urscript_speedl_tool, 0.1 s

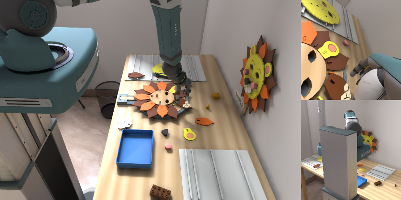R 156 636 815, 5 100 -8, 64 3 76, 46, tips 15 5 124, 15 88 125, 6 44 75. Base. Camera 695, 0 62 78, 100 0 0

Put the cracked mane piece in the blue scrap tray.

speedl(in_tool([0.005, 0.000, 0.039, 0.10, 0.04, 0.08]), a=5)
rq_move(134)
set_thumb([0.000, 0.000, 0.000])
set_index([0.000, 0.000, 0.000])
set_middle([0.000, 0.000, 0.000])
set_base([0.000, 0.000, 0.00])
